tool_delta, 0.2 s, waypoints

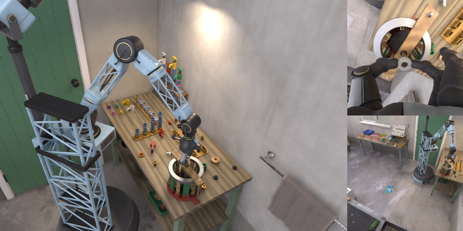R 127 1049 1006, 2 100 8, 48 -8 88, 27, tips 0 -27 157, 30 95 176, 0 23 159, -30 95 176. Base. Camera 1291, 3 59 80, 100 -5 0

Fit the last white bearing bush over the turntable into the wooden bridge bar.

R500500504500500500485t500508497i500500500m500488495r500500500 B500500500
